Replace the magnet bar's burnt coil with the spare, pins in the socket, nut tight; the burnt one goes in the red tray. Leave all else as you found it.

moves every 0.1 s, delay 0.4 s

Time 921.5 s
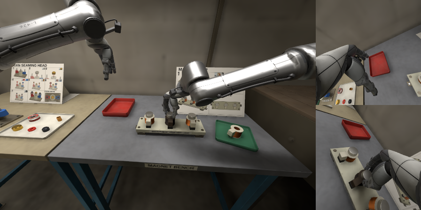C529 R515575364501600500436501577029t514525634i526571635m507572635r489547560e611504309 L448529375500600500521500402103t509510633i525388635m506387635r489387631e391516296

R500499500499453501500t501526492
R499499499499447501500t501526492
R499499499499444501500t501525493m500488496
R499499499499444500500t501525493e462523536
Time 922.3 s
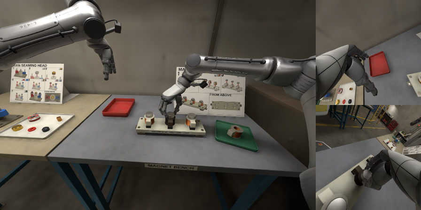C529 R516575364500600501412501453029t515526634i526572635m506572635r489547560e604522324 L448529375500600500521500402103t509510633i525388635m506387635r489387631e391516296

R499499498499453499500t500525492
R499499498499464498500t500525492e466502511
R499499498500479499500t500525492
Rt500525493
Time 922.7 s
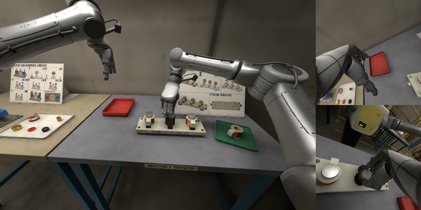C529 R516575363499600501471500404029t515526634i526572635m506572635r489547560e587527334 L448529375500600500521500402103t509510633i525388635m506387635r489387631e391515295

Rt500525493
Rt500525493
Rt500520494i499490497m500490496
R499499499500502499500t500508498i499496499m500496499
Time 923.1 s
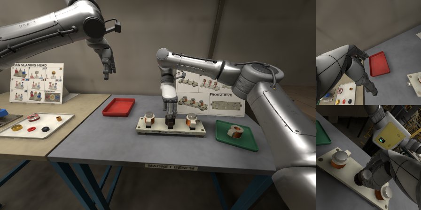C529 R516575363499600500505500400029t515526634i526572635m506572635r489547560e579527337 L448529374500600500521500402103t509510633i525388635m506387635r489387631e391515295

R499499499500506499500t500499500i500501500m500501500
R499499499500515500500
R499499499500525500500i500501500
R500499499500537500500t500499500m500501500e525495490
R500498499500548500500t500498500i500502500m500503500
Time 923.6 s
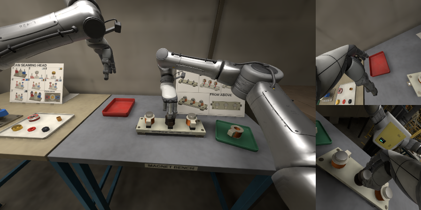C529 R516575363500600500503500400031t514525634i526572635m506572636r489547560e579527337 L448529374500600500521500402103t509510633i525388635m506387635r489387631e391515296

R501498499500554501500t499495500i499507500m500508500r500499503e542489479
R500497499500555501500t499495500i499508500m500508500r500499505
R500497499501555501500t500497500i500505500r500499506
R500498499501555501500t500500501r500499506e537482469
